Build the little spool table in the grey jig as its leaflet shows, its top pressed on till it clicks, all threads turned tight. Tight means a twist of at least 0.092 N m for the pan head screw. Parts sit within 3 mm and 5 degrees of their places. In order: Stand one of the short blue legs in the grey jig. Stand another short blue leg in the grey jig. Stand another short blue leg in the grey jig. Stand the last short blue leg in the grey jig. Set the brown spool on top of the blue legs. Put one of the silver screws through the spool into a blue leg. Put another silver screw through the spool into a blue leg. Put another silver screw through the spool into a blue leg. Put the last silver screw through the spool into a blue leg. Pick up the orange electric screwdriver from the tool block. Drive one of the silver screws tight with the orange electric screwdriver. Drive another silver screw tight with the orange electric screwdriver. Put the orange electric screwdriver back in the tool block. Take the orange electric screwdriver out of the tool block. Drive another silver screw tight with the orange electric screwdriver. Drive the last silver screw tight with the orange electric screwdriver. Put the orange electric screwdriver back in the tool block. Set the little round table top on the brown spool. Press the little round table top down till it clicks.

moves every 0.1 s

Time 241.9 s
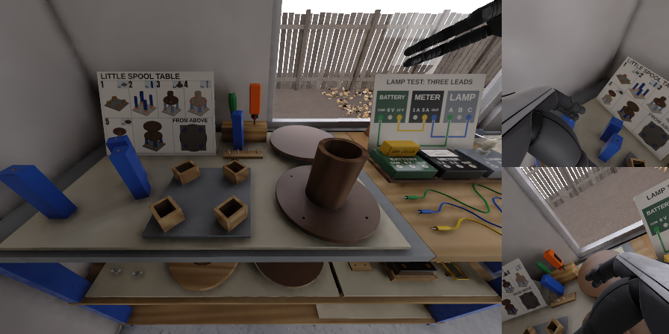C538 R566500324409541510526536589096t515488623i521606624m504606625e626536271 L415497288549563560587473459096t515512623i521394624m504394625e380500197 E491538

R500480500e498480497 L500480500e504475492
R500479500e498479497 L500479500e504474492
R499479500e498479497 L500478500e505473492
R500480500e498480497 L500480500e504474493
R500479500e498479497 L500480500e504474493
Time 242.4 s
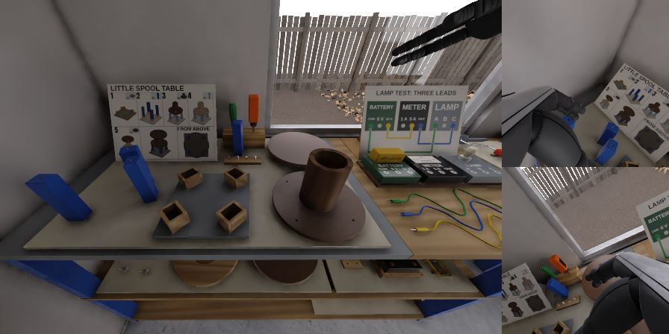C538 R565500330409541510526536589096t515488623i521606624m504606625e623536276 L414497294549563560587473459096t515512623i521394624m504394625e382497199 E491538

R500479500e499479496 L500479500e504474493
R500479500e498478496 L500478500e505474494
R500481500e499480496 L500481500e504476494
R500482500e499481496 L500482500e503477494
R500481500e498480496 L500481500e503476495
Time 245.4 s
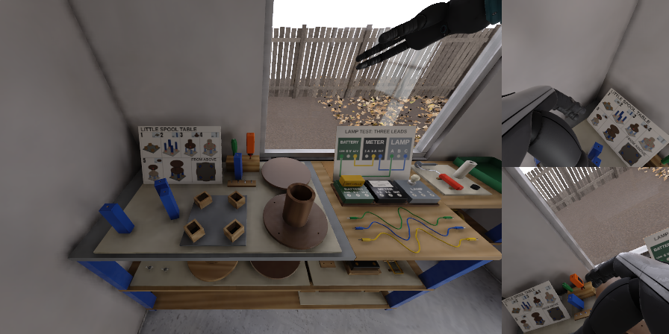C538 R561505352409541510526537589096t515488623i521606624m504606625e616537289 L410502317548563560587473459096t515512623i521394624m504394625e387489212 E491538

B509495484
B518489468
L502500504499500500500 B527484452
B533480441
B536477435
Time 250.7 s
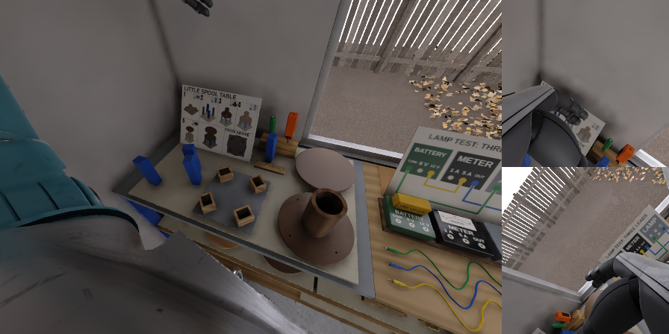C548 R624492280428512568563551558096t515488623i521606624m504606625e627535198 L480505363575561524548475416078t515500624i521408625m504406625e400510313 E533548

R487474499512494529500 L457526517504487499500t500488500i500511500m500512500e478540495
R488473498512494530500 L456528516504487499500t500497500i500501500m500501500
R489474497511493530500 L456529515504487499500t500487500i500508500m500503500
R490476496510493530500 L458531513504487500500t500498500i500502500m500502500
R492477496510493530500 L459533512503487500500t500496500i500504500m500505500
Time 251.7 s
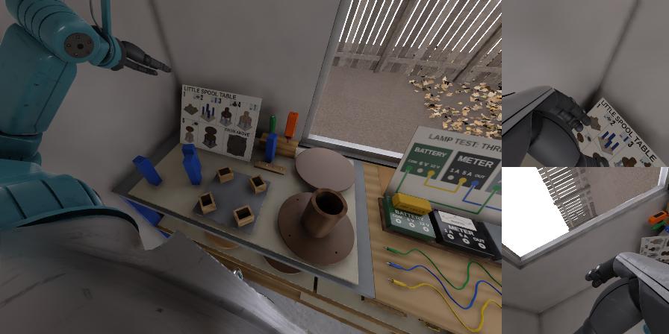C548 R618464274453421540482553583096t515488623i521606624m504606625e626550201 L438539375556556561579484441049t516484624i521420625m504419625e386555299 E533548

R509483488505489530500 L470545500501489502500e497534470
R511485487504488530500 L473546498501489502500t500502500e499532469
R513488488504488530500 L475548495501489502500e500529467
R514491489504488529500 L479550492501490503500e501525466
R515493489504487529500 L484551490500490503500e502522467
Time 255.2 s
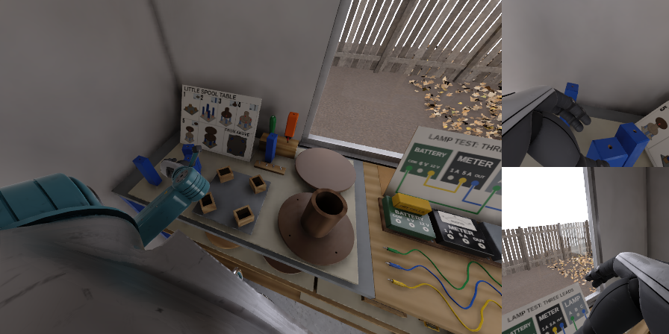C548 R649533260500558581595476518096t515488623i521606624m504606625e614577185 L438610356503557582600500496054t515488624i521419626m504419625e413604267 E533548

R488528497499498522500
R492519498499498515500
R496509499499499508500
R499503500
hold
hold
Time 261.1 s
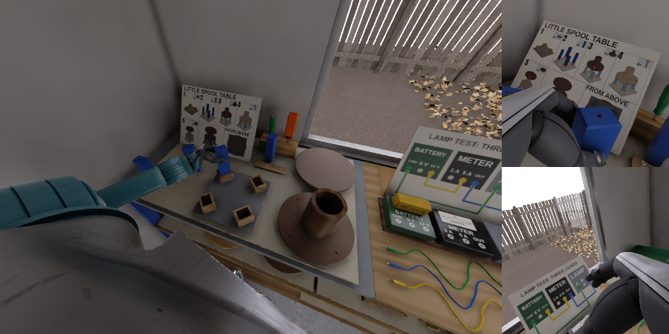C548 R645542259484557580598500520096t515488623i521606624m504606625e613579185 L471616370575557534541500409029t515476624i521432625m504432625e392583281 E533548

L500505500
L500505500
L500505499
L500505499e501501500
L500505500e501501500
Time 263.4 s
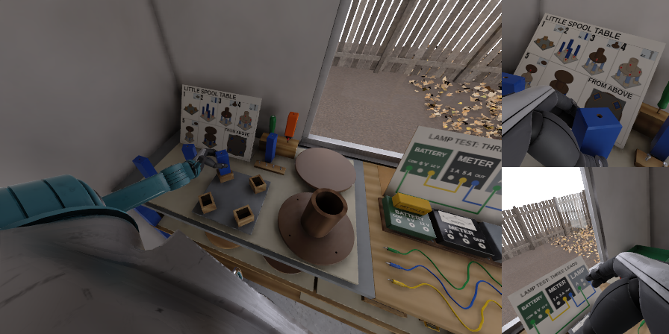C548 R645542259484557580598500520096t515488623i521606624m504606625e613579185 L471622370575557534541500409043t515483624i521424626m504424625e394586280 E533548

hold
Lm500499500
hold
L499499500
L495492498
L491484496
L487477494
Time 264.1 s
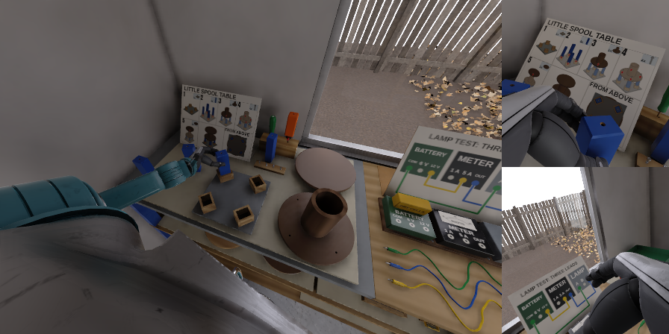C548 R645542259484557580598500520096t515488623i521606624m504606625e613579185 L468618369575557534541500409046t515484624i521423626m504423625e392583280 E533548

L484474493t500502500i500498500m500497500
L483472492500498500500t500508500i500492500m500492500
L483472493500495500500t500509500i500491500m501491500e487481491
L482477497500488500500
L482484501500480500500
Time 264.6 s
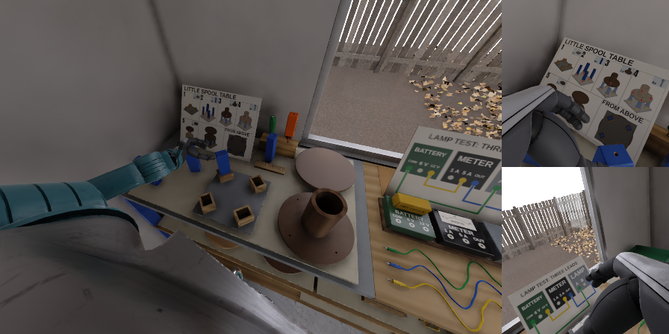C548 R645542259484557580598500520096t515488623i521606624m504606625e613579185 L460605366571558540549500413062t515492624i521414626m504415625e385574275 E533548

R500500500 L482490503500476500500
L483493503500475500500e519528497
L483495503500475500500e521526502
L483497504500475500500e523526506
L483500504500475500500e526525509
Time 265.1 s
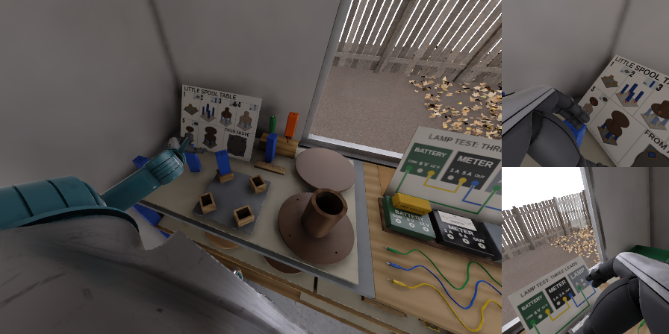C548 R645542259484557580598500520096t515488623i521606624m504606625e613579185 L448601369544557569584500447064t515493624i521414626m505414625e395588274 E533548

L483503504500475500500e527524511
L483506504500475500500e529522512
L484509505500475500500e530520513
L484511505500475500500e530518513
L485513504500477500500e528515513
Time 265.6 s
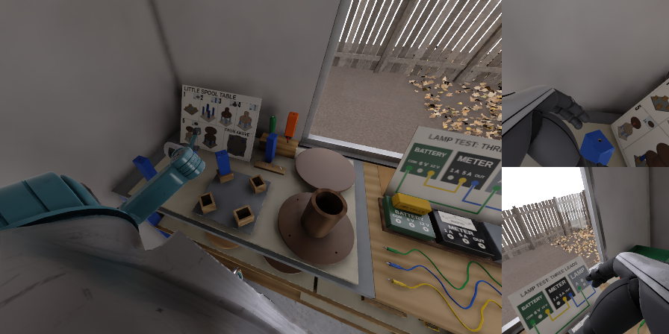C548 R645542259484557580598500520096t515488623i521606624m504606625e613579185 L438606372509557582599500489064t515493624i521414626m505414625e410600280 E533548

L488513503500481500500e524512509
L492510503500486500500e522510504
L496506502500493500500e514507501
Le505503500
L499500500
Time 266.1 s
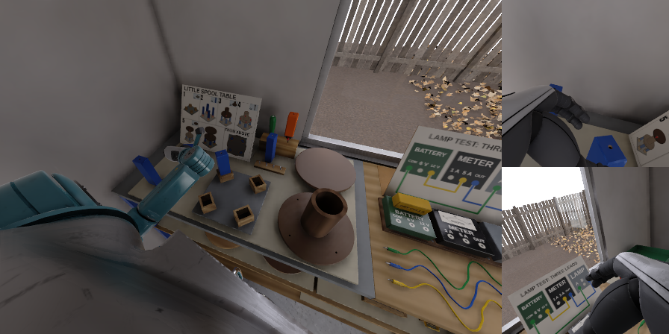C548 R645542259484557580598500520096t515488623i521606624m504606625e613579185 L434609373495557582600500506064t515493624i521414626m505414625e419604282 E533548

hold
hold
hold
L500507503t501496500i500502500m500503500
L499515506i500501500m500501500
L499522509t501492500i500504500m500502500
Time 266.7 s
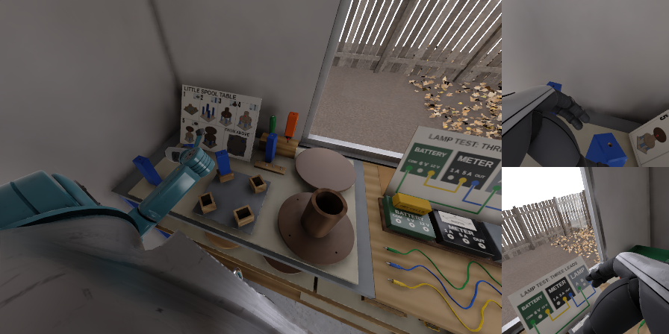C548 R645542259484557580598500520096t515488623i521606624m504606625e613579185 L434612374495557582600500506061t515491624i521415626m505415625e419604281 E533548

L499524511t500497500i500504500m500504500
L499524513t500498500i500502500m500502500
L500522514t500494500i500504500m500503500e504500507
L500517513t500496500i500504500m500504500
L499512511i500505500m500505500
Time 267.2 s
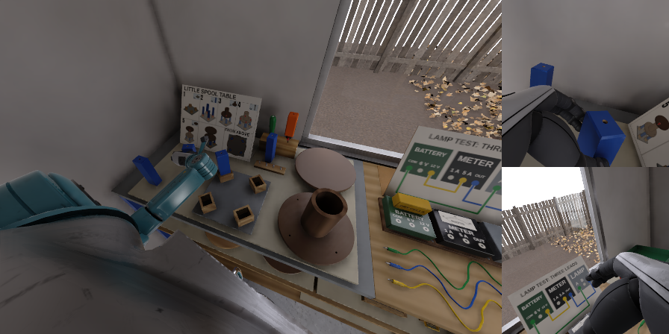C548 R645542259484557580598500520096t515488623i521606624m504606625e613579185 L434624381495557582600500506049t516484624i521420626m505419625e422605283 E533548

L499506507t499497500i500505500m500505500
Lt499497500i500505500m500505500
Lt500496500i501505500m499505500
Lt500501500i501501500m499505500
Lt500497499i500502499m500501499
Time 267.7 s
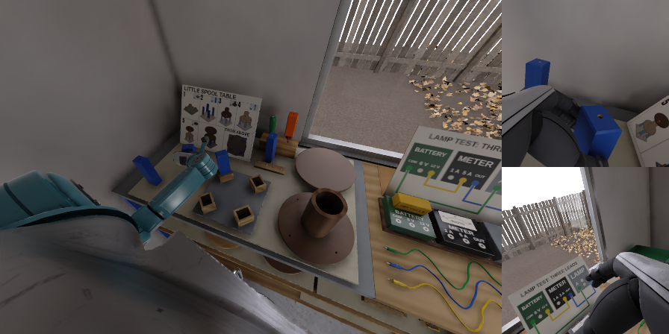C548 R645541259484557580598500520096t515488623i521606624m504606625e613579185 L433625382495557582600500506043t515483625i521425626m504426626e422605284 E533548

Lt501491499i500505499m500501499
Lt501485498i499508499m500502499
L500499500t501486498
L500491500t501486497i500510498m500505499
L500481500
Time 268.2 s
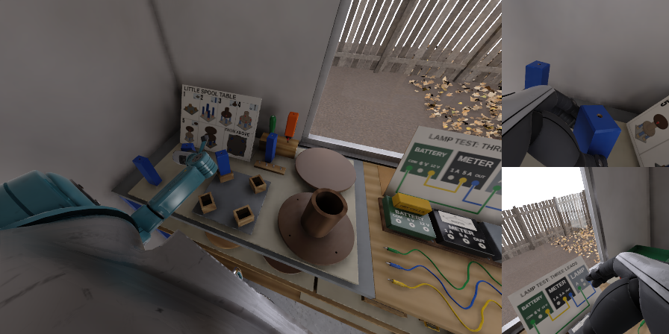C548 R645542259484557580598500520096t515488623i521606624m504606625e613579185 L433623382495557582600500506040t515481624i521426625m504425625e422605285 E533548

L500470500t501487498
L502462502e497494512
L511458509500503501500e500492520
L522461517500507500500e507492526
L533473523500511500500e513493526
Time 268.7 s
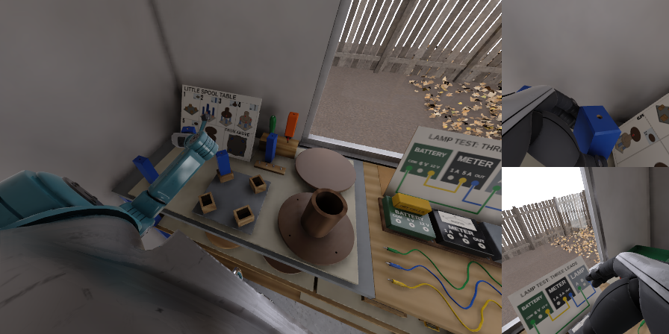C548 R645542259484557580598500520096t515488623i521606624m504606625e613579185 L440604387501557582600500499040t515481624i521426625m504426625e423602293 E533548

L541485527500514500500e516494525
L546490526500516500500e516495522
L548490522500518500500e515495518
L550489515500520500500e511495513
L551489507500522500500e508496510
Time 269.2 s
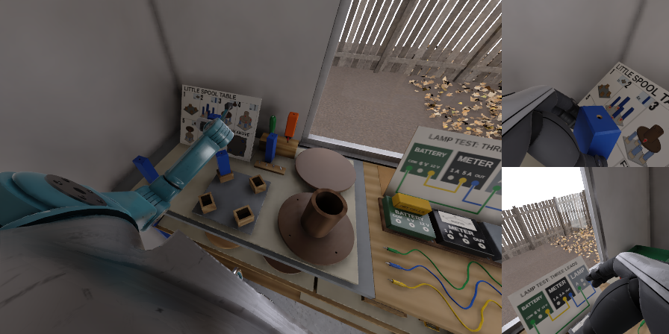C548 R645542259484557580598500520096t515488623i521606624m504606625e613579185 L466598398526558577595500468040t514481624i521426625m504426625e431599304 E533548

L551489498500523500500e503497506
L550488490500524499500e500498503
L547487481500525499500e496498500
L543487473500524500500e492499498
L537488466500523500500e490500496
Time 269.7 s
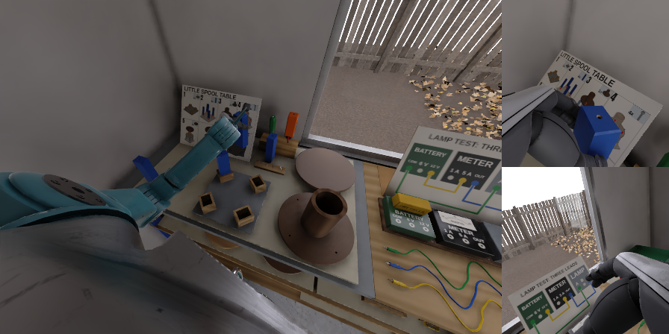C548 R645542259484557580598500520096t515488623i521606624m504606625e613579185 L492592389556558559573500431040t514481624i521426625m504426625e431598305 E533548

L532490460500521499500e488501494
L526490455500519499500e486501492
L521492452500517500500e486501490
L516498450500516500500e484502485
L513508453500513500500e483504481
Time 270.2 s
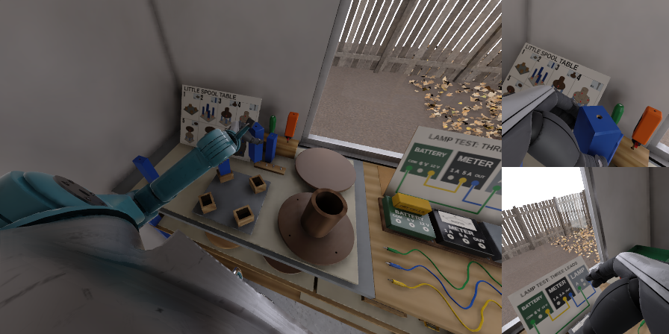C548 R645542259484557580598500520096t515488623i521606624m504606625e613579185 L504589363572558539547500412040t514481624i521426625m504426625e424599300 E533548

L508525467500509500500e483505476
L504539482500505500500e485506473
L501539493e489505477
L500532497
L500524500
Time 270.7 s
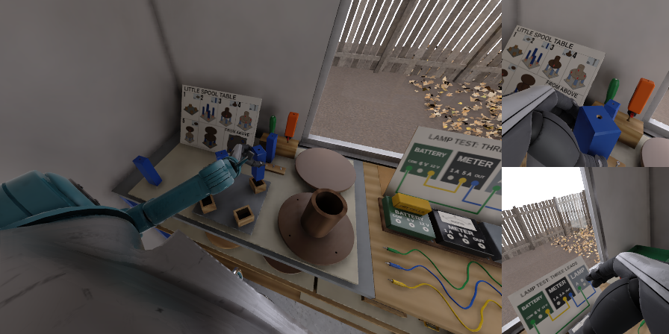C548 R645542259484557580598500520096t515488623i521606624m504606625e613579185 L506606356574558534541500409040t514481624i521426625m504426625e418601288 E533548

L500519500
L500511500
hold
hold
hold
L500501501499501500500
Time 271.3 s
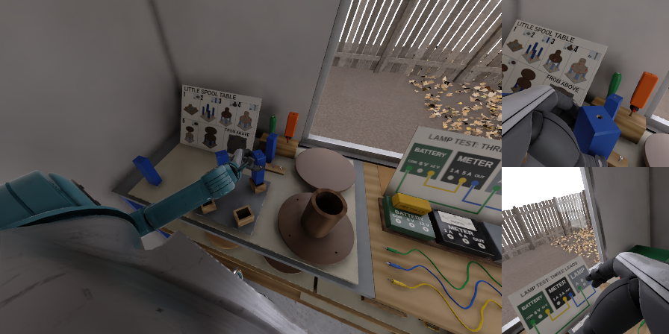C548 R645542259484557580598500520096t515488623i521606624m504606625e613579185 L506610356574558534541500409040t514481624i521426625m504426625e418602286 E533548

L500503501498501500500
L500504501498501500500
L500505500
L500505500
L500506500
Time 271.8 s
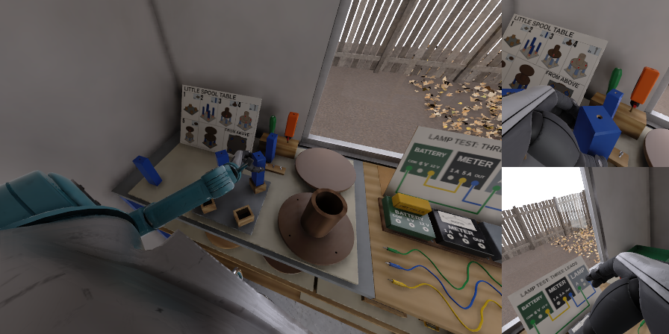C548 R645542259484557580598500520096t515488623i521606624m504606625e613579185 L507613356575558532540498408040t514481624i521426625m504426625e417602286 E533548

L500506500
L500506500
L500506500
L500506500
L500506500
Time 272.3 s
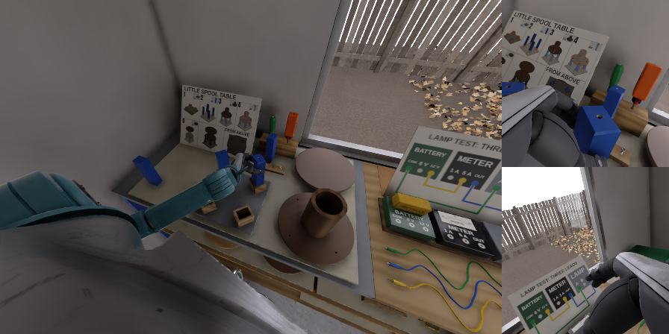C548 R645542259484557580598500520096t515488623i521606624m504606625e613579185 L507616356575558532540498408040t515481624i521426625m504426625e417603285 E533548

L500506500
L500505500
L500505500e497499501
L499506500e497499501
L499506500
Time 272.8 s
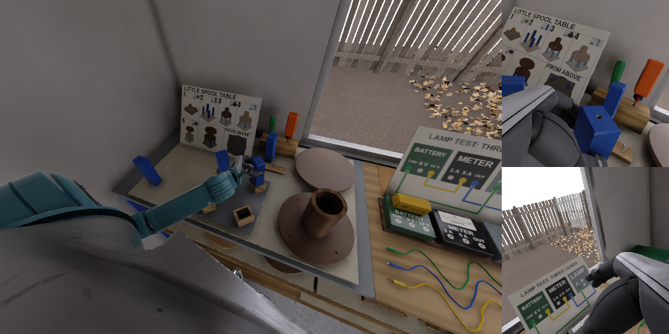C548 R645542259484557580598500520096t515488623i521606624m504606625e613579185 L506619356575558532540498408040t515481624i521426625m504426625e417602284 E533548

L500506500
L500505500
L500505500
L500506500
L500505500
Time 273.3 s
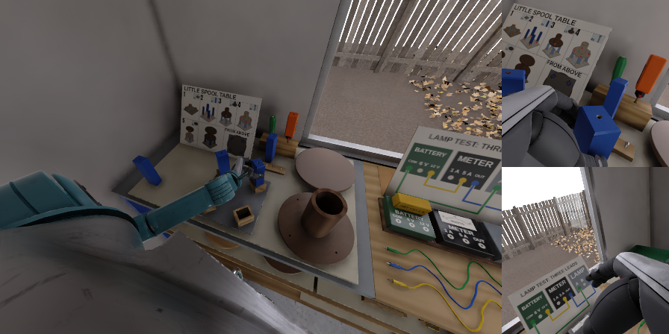C548 R645542259484557580598500520096t515488623i521606624m504606625e613579185 L506622356575558532540498408040t515481624i521426625m504426625e417603283 E533548

hold
Li499508499m501504499
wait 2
Lt501493499i500504499m500502499
Lt500501500i501500500m499500500
Li500499500m499499500
Lt500502500i500498500m500498500
Lt500501500i500498500m500497500
Lt500502500i500497500m500497500
Lt500507500i500494500m500494500
Lt500505500i500494500
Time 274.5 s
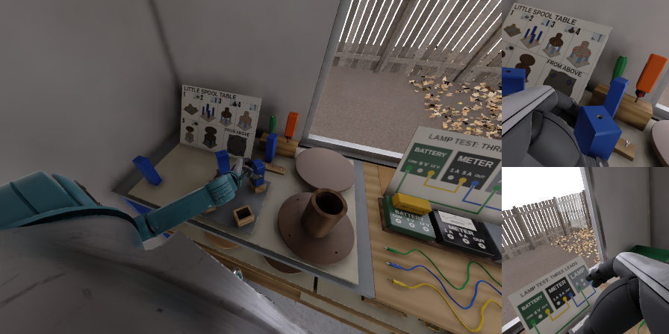C548 R645542259484557580598500520096t515488623i521606624m504606625e613579185 L506622356575558532540498408049t515486625i521422625m504421625e417603283 E533548

Lm500496500
hold
L499495499
L496485498
L493476497
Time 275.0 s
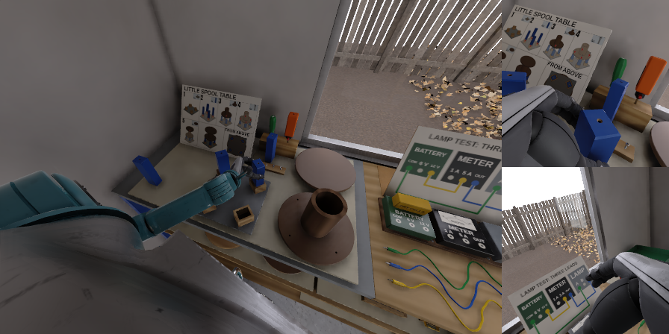C548 R645542259484557580598500520096t515488623i521606624m504606625e613579185 L506619356575558532540498408057t515489625i522418625m504417625e416603283 E533548

L492469496500501500500e488490510
L494466501500499500500t501499500i500501500m500501500e495492514
L498467508499494501500e510499518
L507473522498488502500e535508524
L517480537497481504500t500499500e560512531
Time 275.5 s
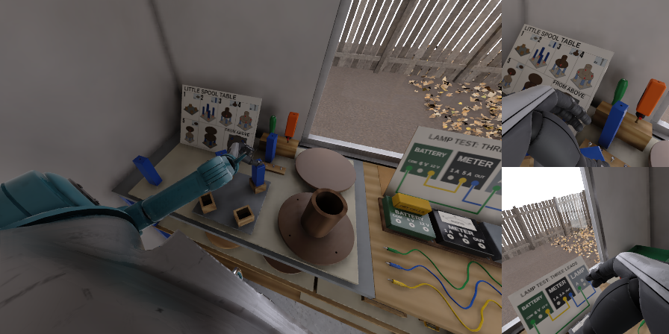C548 R645542259484557580598500520096t515488623i521606624m504606625e613579185 L504603360571560537548498412055t515488625i521418625m504418625e420601291 E533548

L524488546496477505500e576508534
L526495549496475505500e578498532
L525504547496475505500e572490527
L523512545497477505500e565484522
L520517537498481505500e551481518
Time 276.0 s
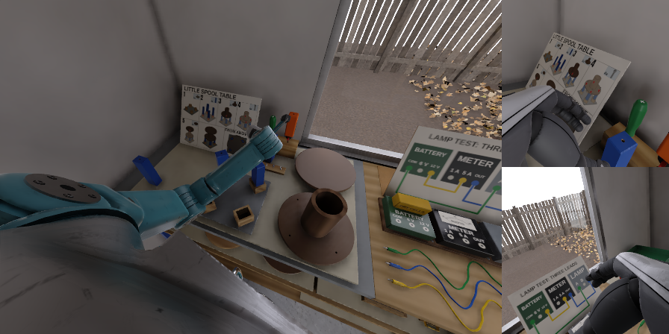C548 R645542259484557580598500520096t515488623i521606624m504606625e613579185 L515603385545569558580498440055t515488625i521419625m504418625e458599307 E533548

L515516527498486504500e533481516
L507511516499491502500e517486512
L501506507e505494506
hold
hold
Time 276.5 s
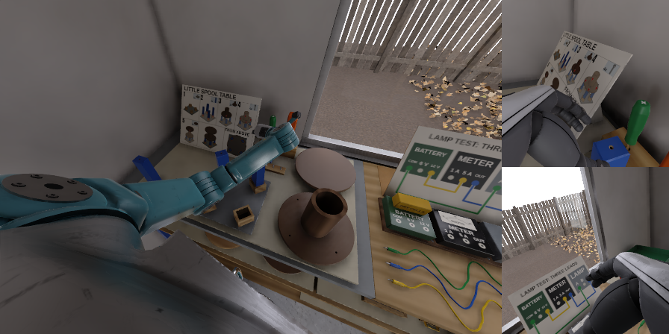C548 R645542259484557580598500520096t515488623i521606624m504606625e613579185 L519608393533571562588500453055t515488625i521419625m504418625e467593312 E533548

hold
L500500500
L500501500t500497500i500503500m500503500
L502507502t500498500i500502500m500501500
L503516505t500493500i499504500m500502500
L505522508t500500499i499500500
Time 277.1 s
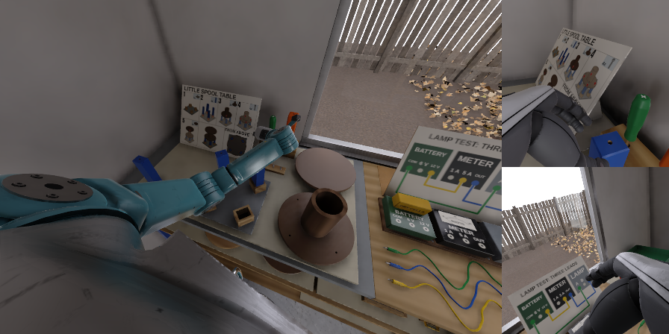C548 R645542259484557580598500520096t515488623i521606624m504606625e613579185 L520612394533571562588500452049t515484625i521421625m504420625e468594312 E533548

L506525509t500496500i500503500m500502500
L506525510t500499500m500502500
L506524511i500501500m500501500
L506519510t500494500i500504500m500502500
L505514509t500496500i500505500m500505500
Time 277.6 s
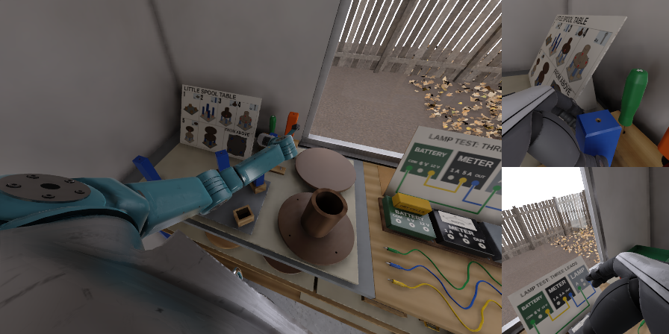C548 R645542259484557580598500520096t515488623i521606624m504606625e613579185 L523624400533571562588500452042t515480624i521425625m504422625e473592311 E533548

L503508505t500496500i500505500
Lt500496500i500505500m500505500
L500500500i500505500m500505500
Lt500496500i500505500m500505500
Lt500501500i500501500m500505500
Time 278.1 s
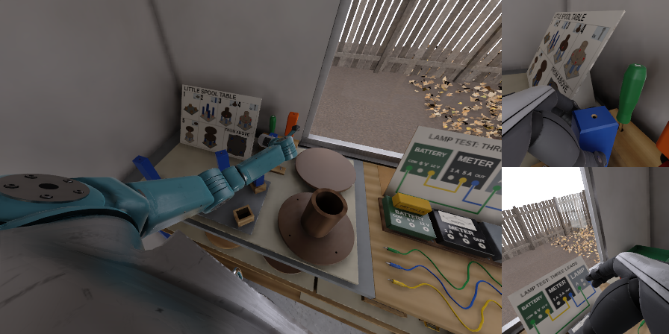C548 R645542259484557580598500520096t515488623i521606624m504606625e613579185 L524625401534571562588500452032t516477625i521431626m504430625e474591312 E533548

Li500499500m500505500
Lt500494499i500504499m500501500
L500499500t500488497i500507498m500501499
L500491500t501483496i500510497m500502498
L500481500t501485497i500509498
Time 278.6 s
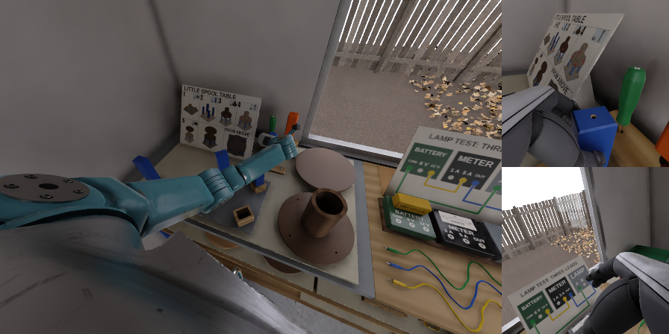C548 R645542259484557580598500520096t515488623i521606624m504606625e613579185 L523623401534571562588500452030t515476624i521432625m504431625e474591312 E533548

L500469500t501487497m500504498
L501462498i499509498m500504499e496494507
L504459487500504500500t502487497e491499504
L507462474500508500500e487506498
L510474460500512500500e484514491
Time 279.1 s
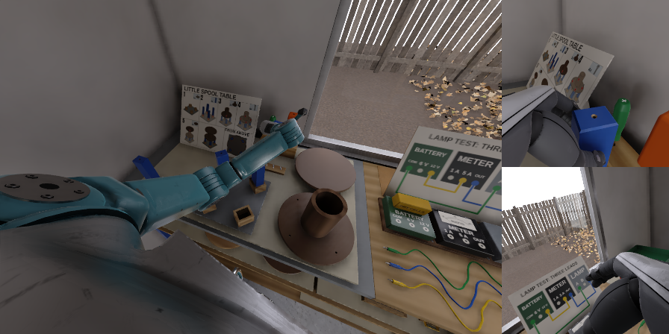C548 R645542259484557580598500520096t515488623i521606624m504606625e613579185 L526604393538571559584500446030t515475624i521432625m504431625e471591313 E533548

L513485452500515500500
L515493449500517500500
L515494448500517500500
L514494448500517500500e486513486
L515494448500517500500e488511488
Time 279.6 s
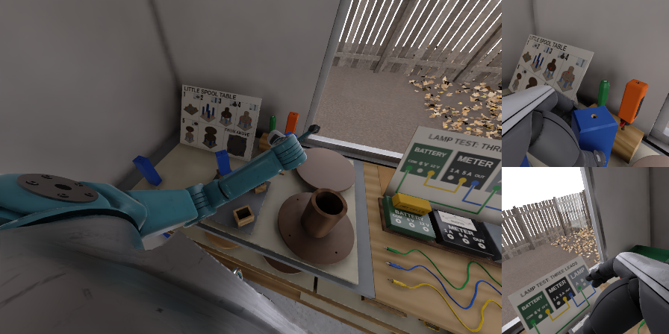C548 R645542259484557580598500520096t515488623i521606624m504606625e613579185 L534599366554571545564500423030t515475624i521432625m504431625e463599306 E533548

L515495448500517500500e491509489
L515495448500517500500e493508489
L515494450499516500500e496507489
L513495454499515500500e499506490
L511496464500512500500e500504493
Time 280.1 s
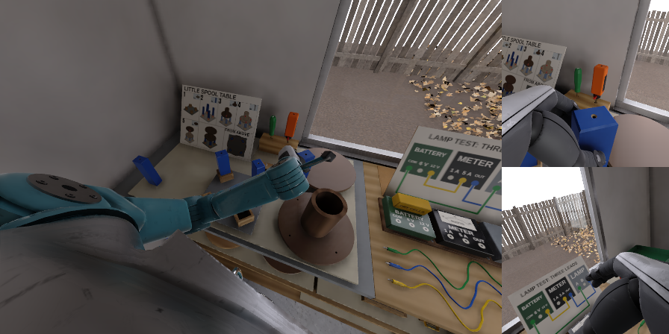C548 R645542259484557580598500520096t515488623i521606624m504606625e613579185 L542597339565571528540500408030t515475624i521432625m504431625e460603300 E533548

L508497475500508500500
L504498487500504500500
hold
hold
hold
B497501504
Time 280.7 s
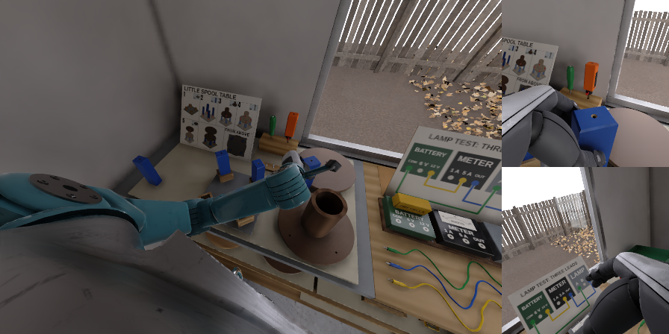C548 R645542259484557580598500520096t515488623i521606624m504606625e613579185 L543596334566571525535500406030t515475624i521432625m504431625e460604299 E533548

B490505516
B481510532
B472514548
B465517559
B461519565
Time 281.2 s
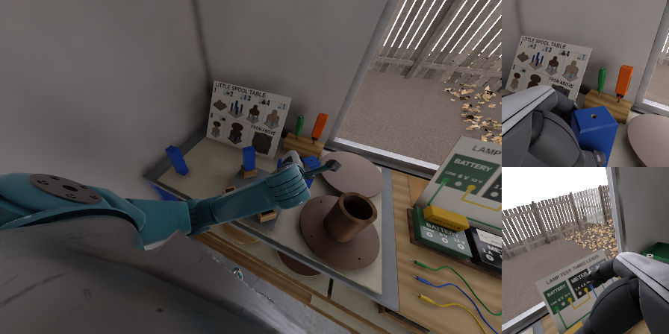C548 R645542259483557580598500520096t515488623i521606624m504606625e613579185 L543596334566571525535500406030t515475624i521432625m504431625e460604298 E533548

B460519566
B462518563
B468515555
B475512543
B484508527
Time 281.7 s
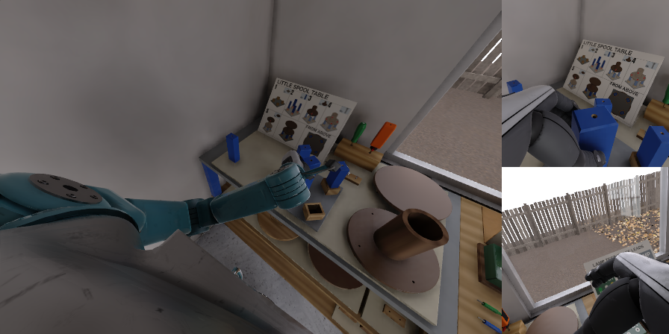C548 R645541259484558580598500520096t515488623i521606624m504606625e613579185 L543596334566571525535500406030t515475624i521432625m504431625e460604299 E533548

B494503511
hold
hold
hold
hold
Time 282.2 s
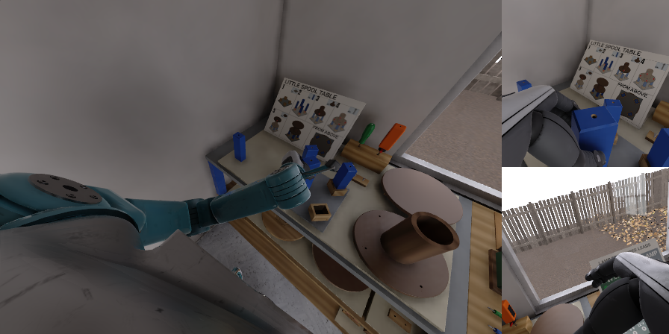C548 R645542259484557580598500520096t515488623i521606624m504606625e613579185 L543596334566571525535500406030t515475624i521432625m504431625e460604299 E533548

hold
hold
E498500
E482500
E452500
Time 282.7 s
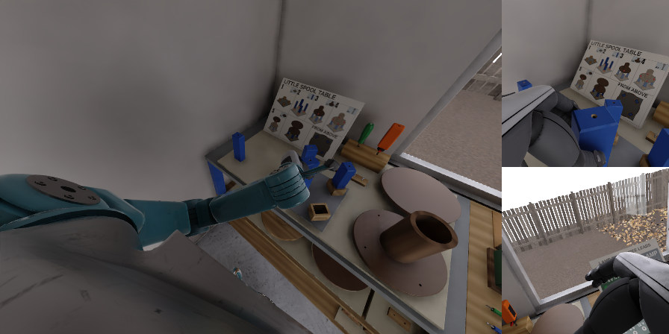C548 R644542262482557580598500522096t515488623i521606624m504606625e614579187 L541596335566571526537500407030t515475624i521432625m504431625e459604298 E532548

E418500
E394500
E386500
E398500
E426500
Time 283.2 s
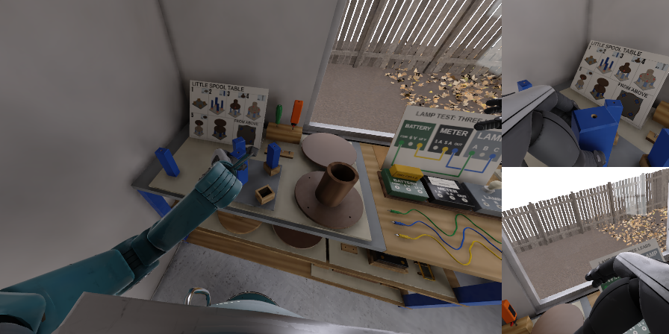C548 R610542329445557561574500567096t515488623i521606624m504606625e620579249 L484596342544571555578500437030t515475624i521432625m504431625e431604268 E502548

hold
hold
hold
hold
hold
hold
